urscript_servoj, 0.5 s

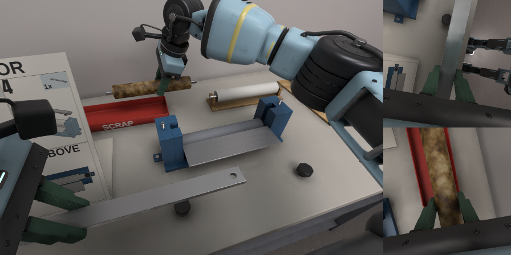R joints 124 16 -85 58 -83 75 -49, 689 -66 97, 21 34 -92, 98 -3 22, 39. L joints 124 44 -67 136 -71 86 6, 329 98 141, 0 -34 -94, -100 0 0, 27. Torso joints 366. Base. Head -16 45. Camera 207 -23 390, 68 -20 -70, -28 -96 0
servoj([2.1721, 0.2876, -1.4770, 1.0179, -1.4553, 1.3098, -0.8502]) # right
rq_move(164) # right
servoj([2.1603, 0.7695, -1.1706, 2.3787, -1.2417, 1.4923, 0.0976]) # left
rq_move(191) # left
set_torso([0.366])
set_base([0.000, 0.000, 0.0000])
set_head([-0.2877, 0.7813])

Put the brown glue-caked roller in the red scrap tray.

servoj([2.1599, 0.1974, -1.4838, 0.9666, -1.4757, 1.2783, -0.8045]) # right
rq_move(255) # right
servoj([2.1593, 0.7738, -1.1673, 2.3809, -1.2402, 1.4888, 0.0963]) # left
rq_move(255) # left
set_base([0.000, 0.000, 0.0001])
set_head([-0.2866, 0.7804])
